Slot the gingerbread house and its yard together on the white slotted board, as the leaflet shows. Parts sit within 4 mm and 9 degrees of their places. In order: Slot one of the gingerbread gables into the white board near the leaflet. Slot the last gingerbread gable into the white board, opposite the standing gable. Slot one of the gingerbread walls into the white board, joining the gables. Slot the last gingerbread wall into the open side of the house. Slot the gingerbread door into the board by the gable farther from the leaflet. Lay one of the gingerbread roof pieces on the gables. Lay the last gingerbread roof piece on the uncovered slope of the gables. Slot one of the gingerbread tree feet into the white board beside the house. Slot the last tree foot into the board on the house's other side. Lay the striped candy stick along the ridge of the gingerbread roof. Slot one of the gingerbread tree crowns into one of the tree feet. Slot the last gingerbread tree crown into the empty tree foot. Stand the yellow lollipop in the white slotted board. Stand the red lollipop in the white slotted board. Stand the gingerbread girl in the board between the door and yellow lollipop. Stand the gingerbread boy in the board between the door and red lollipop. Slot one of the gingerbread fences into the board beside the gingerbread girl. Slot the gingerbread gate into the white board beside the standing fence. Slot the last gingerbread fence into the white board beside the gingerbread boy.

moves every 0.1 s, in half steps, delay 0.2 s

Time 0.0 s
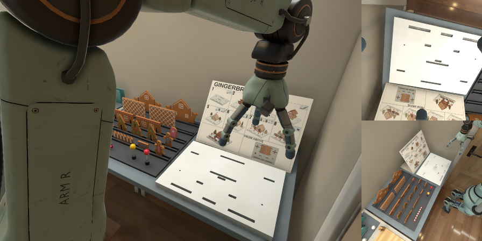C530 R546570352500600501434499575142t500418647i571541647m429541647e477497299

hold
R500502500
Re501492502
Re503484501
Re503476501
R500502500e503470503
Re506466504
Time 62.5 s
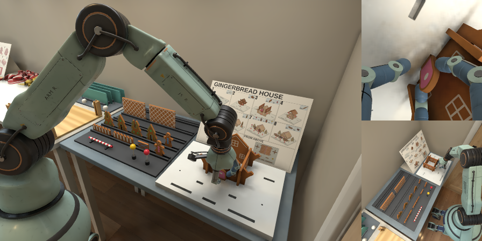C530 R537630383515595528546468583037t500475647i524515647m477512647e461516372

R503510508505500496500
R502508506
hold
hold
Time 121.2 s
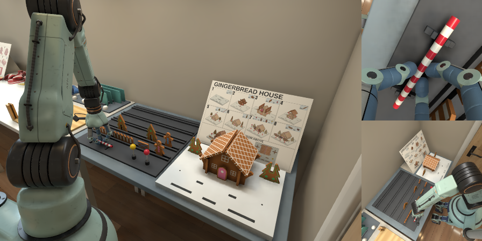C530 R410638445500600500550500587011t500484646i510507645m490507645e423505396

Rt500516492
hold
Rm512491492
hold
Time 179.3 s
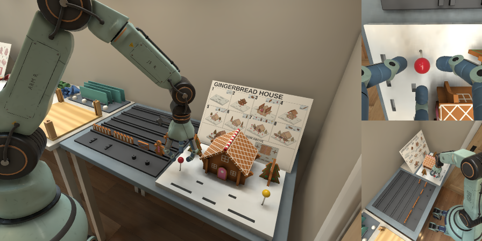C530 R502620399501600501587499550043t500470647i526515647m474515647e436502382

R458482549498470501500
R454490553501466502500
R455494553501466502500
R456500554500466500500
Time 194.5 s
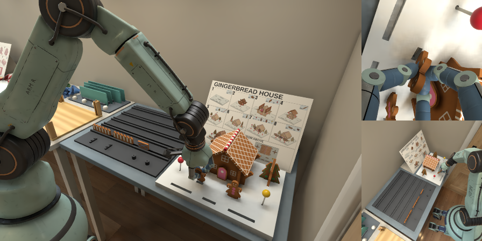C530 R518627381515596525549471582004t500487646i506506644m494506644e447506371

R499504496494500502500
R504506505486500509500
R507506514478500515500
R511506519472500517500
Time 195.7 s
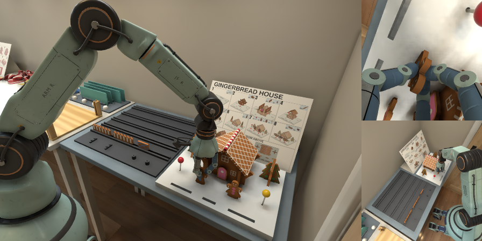C530 R520629384497600494551506586004t500487646i506506644m494506644e454514379

Rt500499500i501500500m499500500
R500494500t500497500i503502500m497502500
R500480500t500495500i504502500m496502500
R500466500t500485500i515507502m485508502
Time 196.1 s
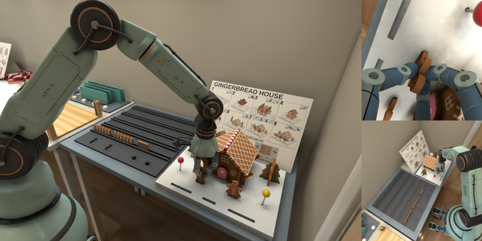C530 R521629384497600494551506586006t500485646i507506644m493506644e454513379

R500458500i516507502m484507502
R498458501t500491500i513506502m486506502
R494462502i507503501
R486468503i504502501
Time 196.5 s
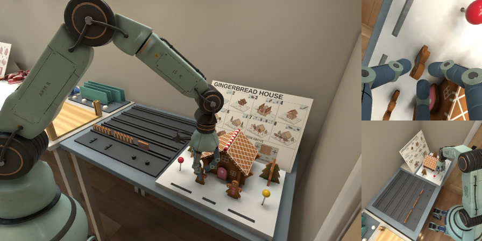C530 R520622384498600494551506586034t500471646i520512645m480513646e450510378

R464474513
R439480525m499500500
R418488537
R410494546
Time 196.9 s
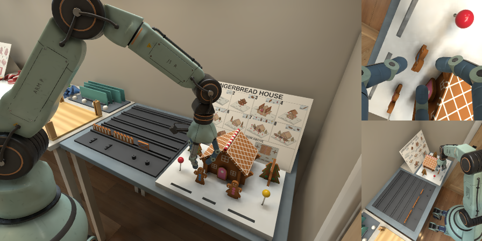C530 R515615386498600494551506586042t500471646i525515646m476514646e442505379

R410500556502500499500
R412504562
R414506568503500501500
R418510573504498501500
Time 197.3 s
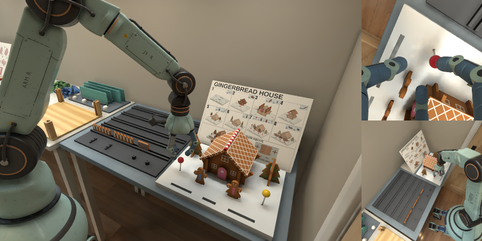C530 R496614397499600495551505586043t500471646i525515647m475514646e428499381

R421512576
R423512575504500501500
R424514577504500501500
R425516579504500501500
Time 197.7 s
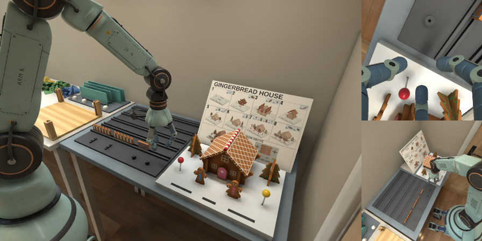C530 R478617412500600496550503586043t500471646i525515647m475514646e420497383

R425516579
R426518576504498501500
R422520573
R420522572
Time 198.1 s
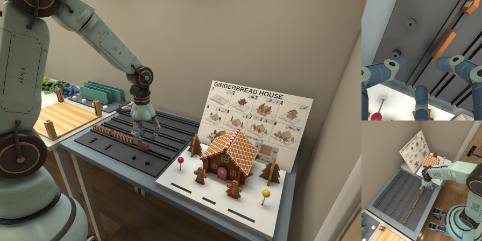C530 R462620429500600498550502586043t500471646i525515647m475514646e416497387

R419524568503500501500
R422522565
R437518549
R452516532
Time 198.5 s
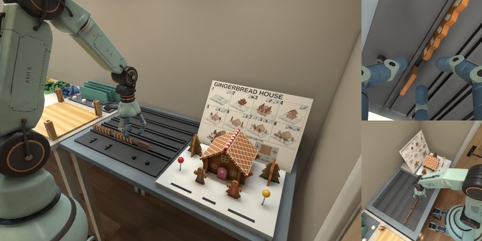C530 R444624444501600499550500587043t500471646i525515647m475514646e414499393

R475510518
hold
hold
hold
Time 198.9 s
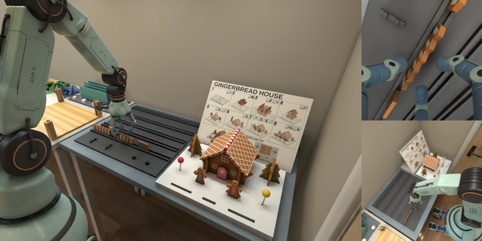C530 R436627450500600500550500587043t500471646i525515647m475514646e413500396

R500516500t500511500i490494500m510495500
R500532500
R500538500t500511500i489494500m510494500
R500534500t500511500i490494500m510494500
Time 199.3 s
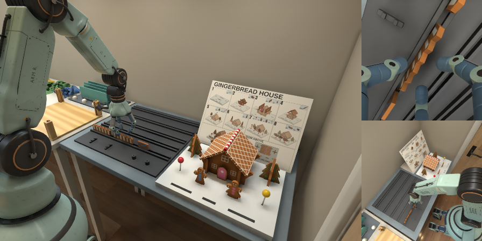C530 R436630450500600500550500587029t500478646i520512647m481511647e414501398

R500520500t500504499i495497498m505497498
Rt500503500i496497500m503498500
Rt500503498i495497497m504497497
R500500500t500510495i488493493m511493494
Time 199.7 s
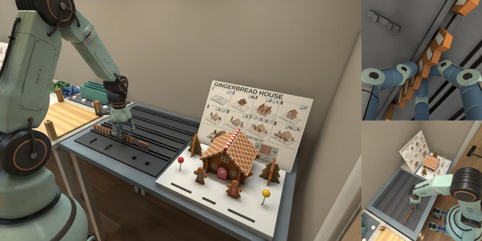C530 R436635450500600500550500587013t500485646i512507646m488507646e415503401

Rt500516492i482489487m518489488
Rt500516492i484489489
Ri489490492m512490491
Rt500515492m511490492
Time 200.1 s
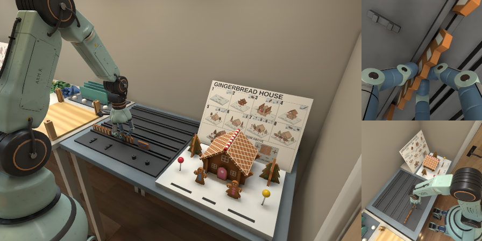C530 R436635449500600500550500587004t500487646i506506643m493506644e415503401

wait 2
Ri490489493
hold
Rt500516491m510489492
R500498500
R500482500t500515492i491488492
R500466500
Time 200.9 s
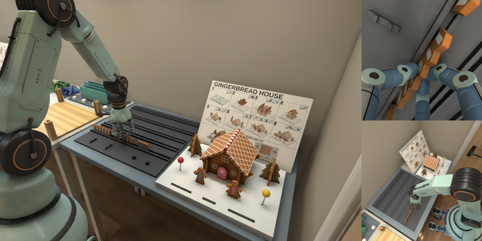C530 R436635450500600500550500587004t500487646i506505644m493505644e415503401

R504460494
R510460486i487491490m513491490
R525458463
R543458442
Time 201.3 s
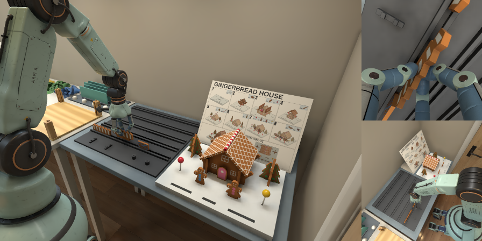C530 R437627448500600500550500587003t500486646i505505644m494505643e413500395

R556464426t500515492
R563472417501502497500
R568482418503500497500
R572488416503500497500
